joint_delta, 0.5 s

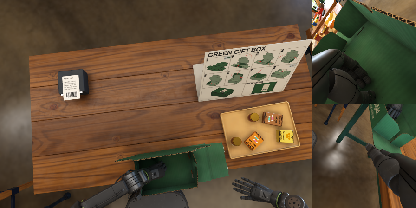R joints 23 96 -71 95 150 -41 -111, 302 -455 806, 0 0 -100, 41 91 0, 24, tips 47 88 62, 23 121 81, 4 129 86, -15 121 82, -33 101 75. L joints 55 24 -85 92 68 -45 -28, 446 -48 796, 12 -1 -99, 0 100 -1, 12, tips 12 -27 104, 17 -51 105, 4 -52 105, -11 -53 102, -24 -54 92. Torso joints 730. Base. Camera 588 -64 1851, 16 -2 -99, -13 -99 0

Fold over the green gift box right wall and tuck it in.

R455392465417656554354501t499500500i499499500m500500500r500500500l499502498 L494498496489500506492520t501511502i501482503m500500500r500500500l500499500
